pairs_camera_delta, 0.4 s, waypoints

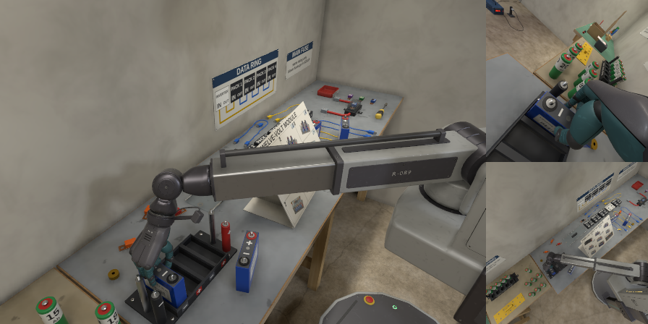R -204 274 783, 6 78 62, -52 55 -65, 20, tips 15 20 122, 15 74 123, 6 36 86, -8 31 78, -18 32 70. Base. Camera 762, 0 -83 -55

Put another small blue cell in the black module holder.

position x=+5 y=-60 z=-28 rotation rx=+0.1 ry=+0.9 rz=+0.5 grip=+9 thumb thumb_x=+0 thumb_y=-5 thumb_z=+0 index index_x=+0 index_y=+6 index_z=+0 middle middle_x=+0 middle_y=+1 middle_z=+2 ring ring_x=+0 ring_y=+0 ring_z=+0 little little_x=+0 little_y=+0 little_z=+0 | base forward=+0 left=+0 turn_left=+0.0
